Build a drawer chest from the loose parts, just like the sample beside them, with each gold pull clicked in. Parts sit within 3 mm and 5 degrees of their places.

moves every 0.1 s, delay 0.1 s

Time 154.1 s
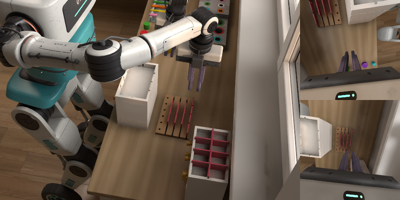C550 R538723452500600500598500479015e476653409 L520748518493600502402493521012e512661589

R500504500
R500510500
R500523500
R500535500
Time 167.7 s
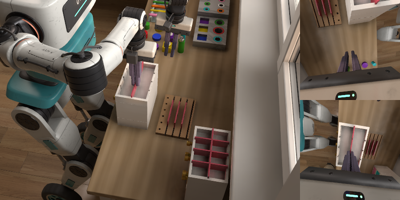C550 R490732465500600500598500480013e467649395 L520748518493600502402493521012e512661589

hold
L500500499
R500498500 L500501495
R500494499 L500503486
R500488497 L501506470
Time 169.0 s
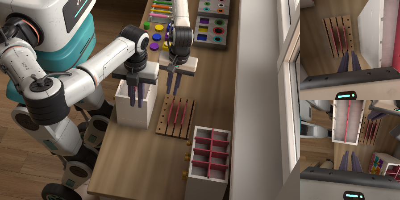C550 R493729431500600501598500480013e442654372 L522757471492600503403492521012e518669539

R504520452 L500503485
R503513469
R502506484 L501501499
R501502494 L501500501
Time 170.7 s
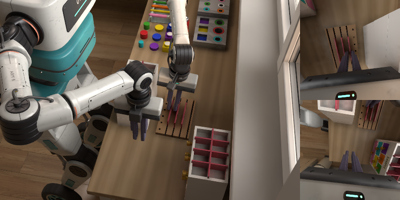C550 R495736412500600500598500479013e434658368 L522766465493600502403493521012e516674534

hold
L500500500500500499487
hold
hold
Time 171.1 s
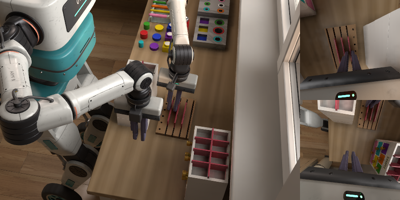C550 R495736412500600500598500479013e434658368 L522766465494600502402493521012e516674535

hold
hold
hold
hold
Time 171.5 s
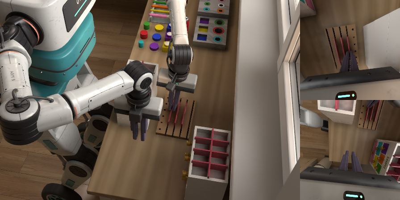C550 R495736412500600500598500479013e434658368 L522766465494600502402494521003e516674535

hold
L500498500
L500494500
L501485500
L502477500499502501500
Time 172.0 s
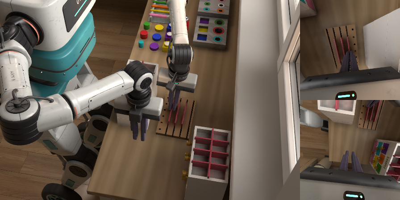C550 R495736412500600500598500479013e434658368 L522764465494600502402494521003e517673535

L503469500499509501500
L504463500499516500500
L505458500499523499500
L506454500499528499500
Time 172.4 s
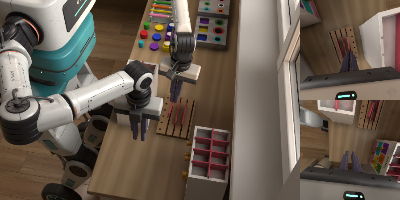C550 R495736412500600500598500479013e434658368 L524749465494600501408494538003e517665537

L506452500499530499500
L505453501499531499500
L497457504499531499500
L488461508499531499500
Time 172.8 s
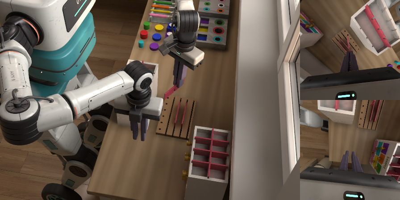C550 R495736412500600500598500479013e434658368 L526729466497600501434497575003e516656540

L478469512499531499500
L470478515499531500500
L465493517500530500500
L463505517500529499500
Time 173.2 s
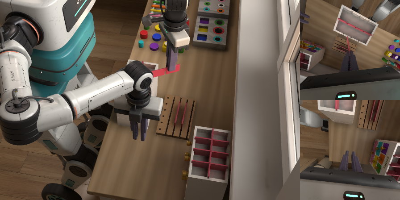C550 R495736412500600500598500479013e434658368 L515717471499600500475500597003e517651547

L463512516500528500500
L466513515500525500500
L476510511500517500500
L487505506500509500500
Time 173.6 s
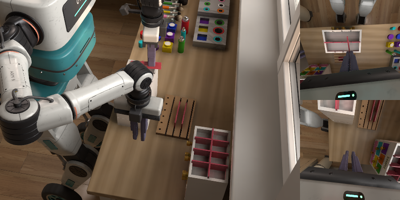C550 R495736412500600500598500479013e434658368 L500722478501600500515500599003e518653551

L495502502
hold
hold
L500500500500501500500
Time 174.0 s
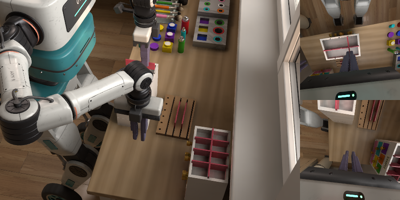C550 R495736412500600500598500479013e434658368 L498722478500600500519500598003e518653551

hold
L500500500500500500500
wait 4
L500501500
L500502500
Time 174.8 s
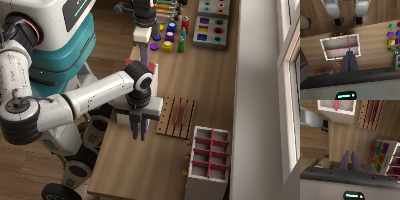C550 R495736412500600500598500479013e434658368 L498723478500600500520500598003e518654551

L500504500
L500505500
L500506500
L500506500
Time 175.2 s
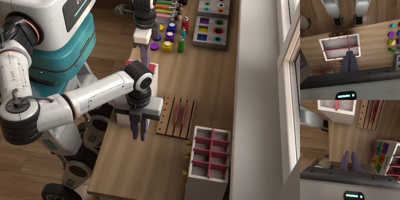C550 R495736412500600500598500479013e434658368 L498724478500600500520500598003e518655551

L500506500e500500501
L500509500e500500501
L501500500500500500500
hold
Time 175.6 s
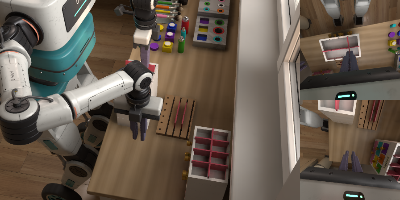C550 R495736412500600500598500479013e434658368 L498725479499600500520500598003e518654551

hold
L499500500
hold
hold
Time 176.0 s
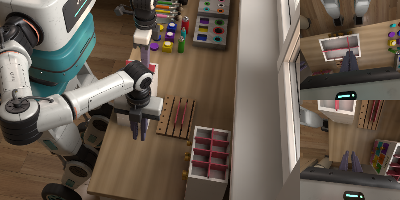C550 R495736412500600500598500479013e434658368 L498725478500600500520500598003e518654551

L500499500
L500498500
L500496500
L500495500
L500496500
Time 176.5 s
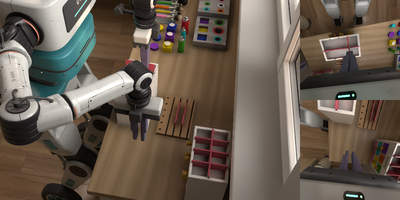C550 R495736412500600500598500479013e434658368 L498723478500600500520500598003e517653551

L500497500
hold
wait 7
L500501500
L500503501
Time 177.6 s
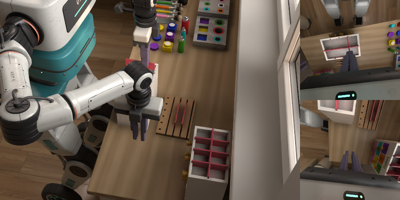C550 R495736412500600500598500479013e434658368 L498722478500600500520500598003e517653551

L500505501
L500506500
L500506500
L500505500
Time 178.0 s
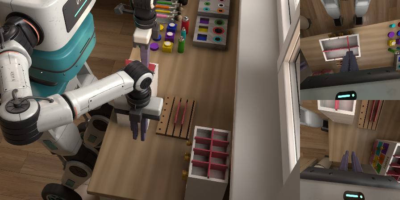C550 R495736412500600500598500479013e434658368 L498725479500600500520500598003e518654551

L500505500
L500505500
L499505500
hold
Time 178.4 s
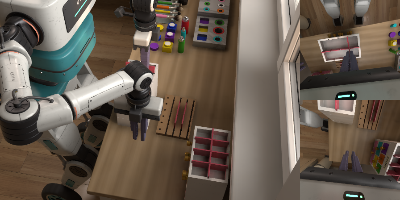C550 R495736412500600500598500479013e434658368 L498727479500600500520500598003e518655551

L499501500
L500501501
L501501501
L502501500
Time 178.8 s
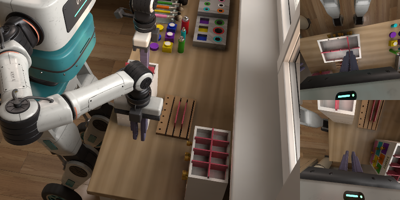C550 R495736412500600500598500479013e434658368 L497727479500600500520500598003e518655551

L502502498
hold
L499501499
L498500500
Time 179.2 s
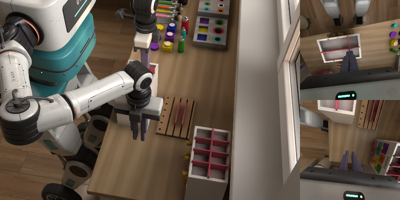C550 R495736412500600500598500479013e434658368 L498728478500600500520500598003e518656551

L498501501
L500501502
L501501501
L502501500
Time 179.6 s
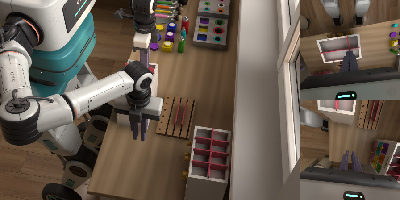C550 R495736412500600500598500479013e434658368 L498728479500600500520500598003e518656551

L502501499
L500501498
L498501499
hold
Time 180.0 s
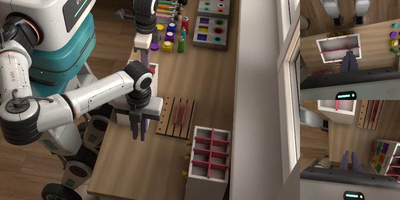C550 R495736412500600500598500479013e434658368 L498729478500600500520500598003e518656551

L499500501
L500501502
L501501501
L502501500
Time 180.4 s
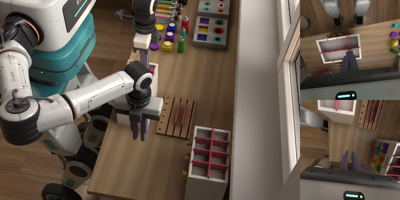C550 R495736412500600500598500479013e434658368 L498729479500600500520500598003e518656551

L502501499
L500501498
L499501498
L499503500
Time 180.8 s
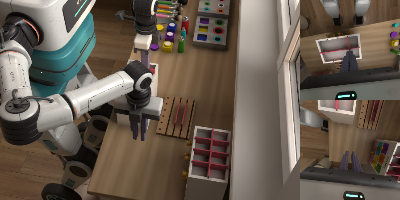C550 R495736412500600500598500479013e434658368 L498730478500600500520500598003e518657551

L499505501
L500506501
L500506500
L500504500
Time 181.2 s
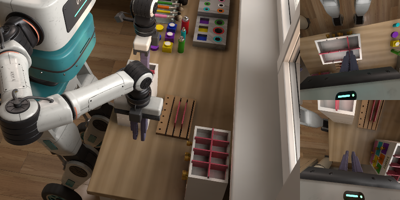C550 R495736412500600500598500479013e434658368 L498732479500600500520500598003e518658551

hold
hold
L500500500500500500500
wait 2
L500500500
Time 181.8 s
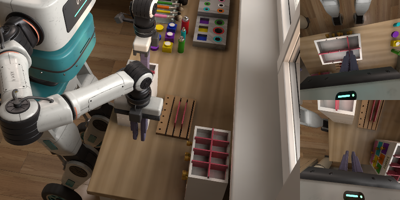C550 R495736412500600500598500479013e434658368 L498732478501600500520500598003e518658551

L500500500500500500510
hold
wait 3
L500499500
L500497500
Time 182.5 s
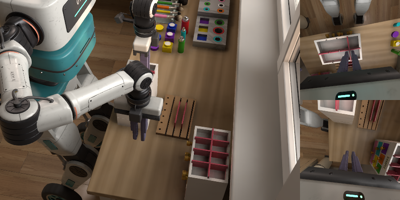C550 R495736412500600500598500479013e434658368 L498732479501600500520500598013e518658551

L501491500500499500500
L505486501500497500500
L518488503500490500500
R501501501 L532494505500481500500
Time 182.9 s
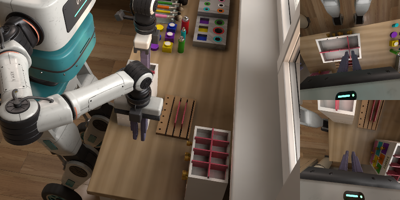C550 R495736412500600500598500479013e434658368 L500728479501600500517500599013e518656552

R503503504 L546502509500472501500
R507505510 L555508512500467500500
R517511522 L558514515500464500500
R526518534 L557517518500464500500
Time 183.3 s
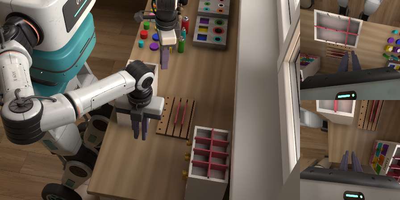C550 R497738415500600500598500479013e440659371 L520729483500600500473500596013e519658559

R532523542 L555521522500464500500
R534524546 L553523525500464499500
R536525548e548510538 L552524527500464499500
R537526549 L551523528500464499500
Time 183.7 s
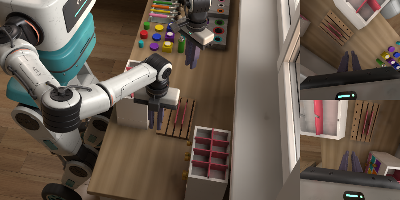C550 R511748434499600500598501479013e462663385 L544738494499600500426499568013e519664564

R534524546 L547523527500466499500
R530521540 L540520523500471499500
R521514527 L527513515500481499500
R511507514 L514506507500490499500
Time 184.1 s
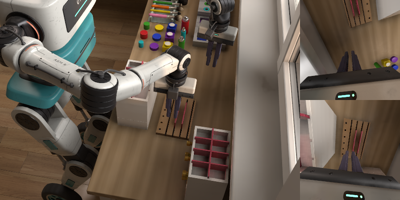C550 R524758453499600500598501479013e475670402 L563748505499600500404499526013e519669565

R504502504 L505502502500496499500
hold
hold
hold
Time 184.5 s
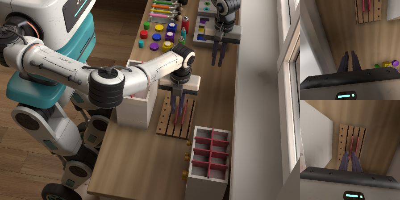C550 R526759455500600500598500479013e476670403 L565749506500600500402500521013e519670565

hold
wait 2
R501502500
R501504500
R500509500
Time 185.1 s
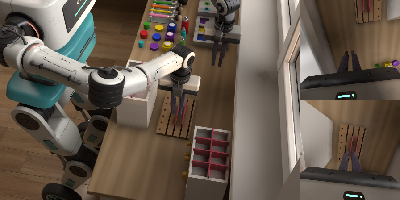C550 R526759455500600500598500479013e476670403 L565749506500600500402500521013e519669565

R500513500
R501514500
R501512500
R500508500
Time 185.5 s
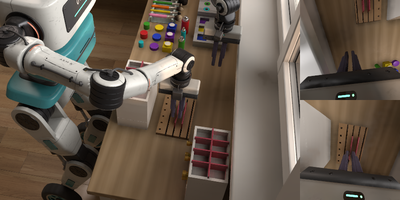C550 R526764455500600500598500479013e476674404 L565749506500600500402500521013e519669565

R500504500
hold
hold
R500500500500500500487
hold
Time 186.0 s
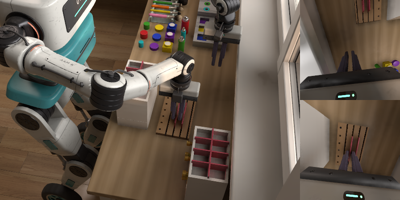C550 R526766455500600500598500479013e476674405 L565749506500600500402500521013e519669565

hold
hold
hold
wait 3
R500498500
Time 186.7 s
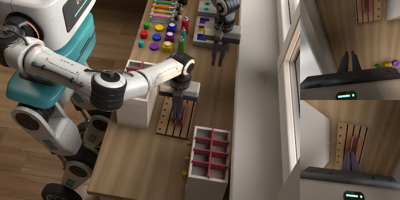C550 R526766455500600500598500479003e476674405 L565749506500600500402500521013e519669565

R500494500
R500485500500499500500
R499477500500497500500
R498468500500491500500
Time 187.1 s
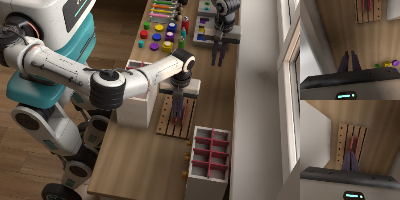C550 R526760455500600500598500481003e476671403 L565749506500600500402500521013e519669565

R497462499500483500500
R495458499500476500500
R494456499500471500500
R494455498500469501500e494477495
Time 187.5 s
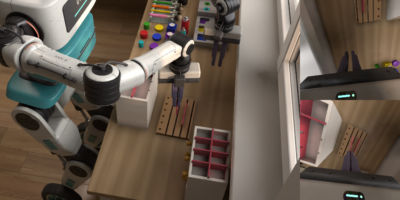C550 R524742455501600500599499515003e473662400 L565749506500600500402500521013e519669565

R494455499499469501500e495477498
R490458502499470501500e493478497
R484463505500469501500e497488499 Le500497498
R476471509500469501500e493487495
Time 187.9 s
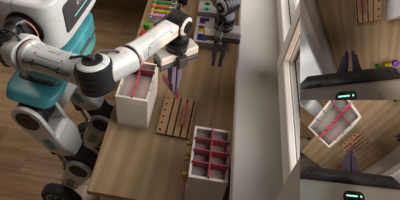C550 R520723455500600500581500558003e471654398 L565749506500600500402500521013e519669564

R470480514500469500500 L501499499
R466492519500470500500
R465502521500470501500
R467509521500472501500
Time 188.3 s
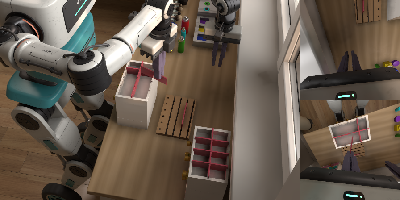C550 R505719463501600500546500589003e469651397 L565749506500600500402500521013e519669564

R471511520500475501500
R480508514500483501500
R489504507500491501500
R495502503501496500500
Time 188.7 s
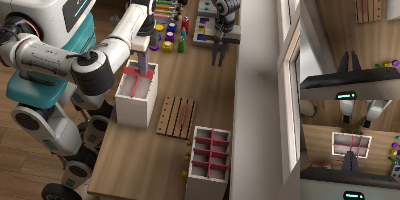C550 R496722469500600499521501598003e470652398 L565749506500600500402500521013e519669564

hold
hold
hold
hold
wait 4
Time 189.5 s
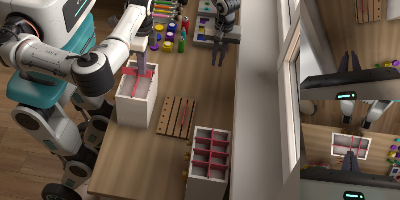C550 R495723469500600500520500598003e470653398 L565749506500600500402500521013e519669564

R501500499
hold
R501502500
R500505500
R500506500501500500500
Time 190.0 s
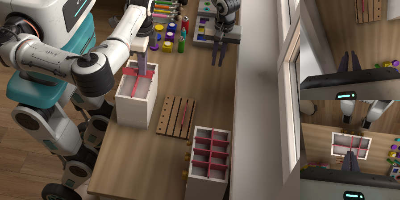C550 R496724469500600500520500598003e470653398 L565749506500600500402500521013e519669564

R500506500
R500506500
R500505500
R500505500
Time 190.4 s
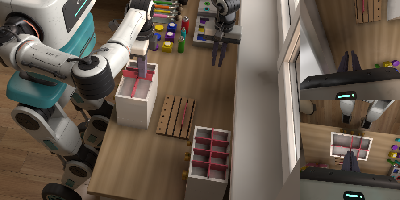C550 R496726469500600501520499598003e470655397 L565749506500600500402500521013e519669564

R500504500
R499503500
hold
R501501501
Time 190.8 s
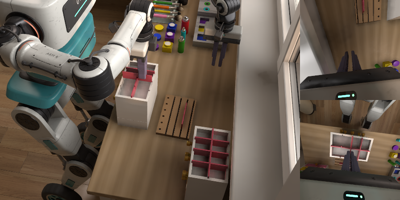C550 R496727469500600501520499598003e470655397 L565749506500600500402500521013e519669564

hold
R501501500
R501501499
R500501498
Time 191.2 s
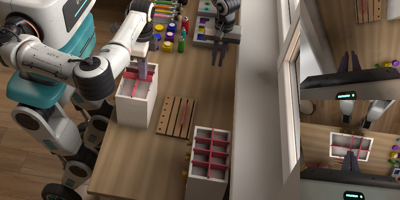C550 R496728469500600501520499598003e470656397 L565749506500600500402500521013e519669564

R499501499
R499501500
R499501501
R500501501
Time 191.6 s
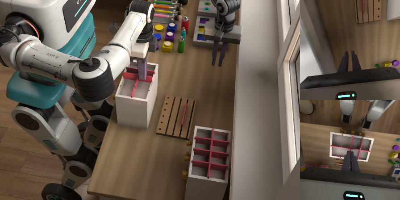C550 R496728469500600501520499598003e470656397 L565749506500600500402500521013e519669564

R501501501
R502501500
R501501499
R500501499
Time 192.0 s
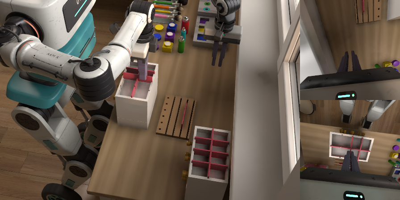C550 R496729469500600501520499598003e471656397 L565749506500600500402500521013e519669564

R499501499
R499501500
R499500501
R500500501
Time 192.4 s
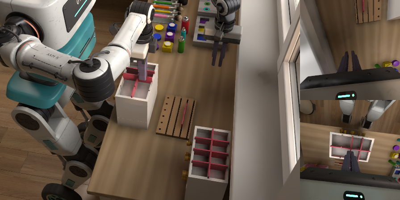C550 R496729469500600501520499598003e470656397 L565749506500600500402500521013e519669564

R501501501
R502501500
R501501499
R500501499
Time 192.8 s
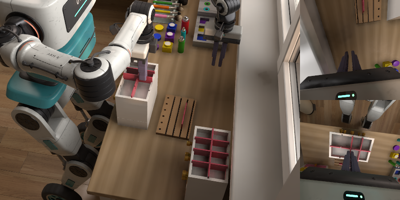C550 R496729469500600501520499598003e471657397 L565749506500600500402500521013e519669564

R499502499
R500504500
R500505500e501498503
R500505500
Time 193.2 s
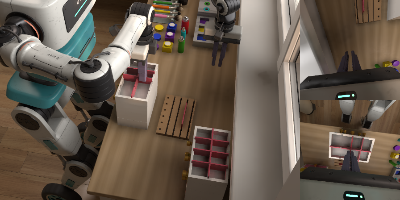C550 R496731469500600501520499598003e471657397 L565749506500600500402500521013e519669564

R500505500
R500504500
hold
hold
R500500500
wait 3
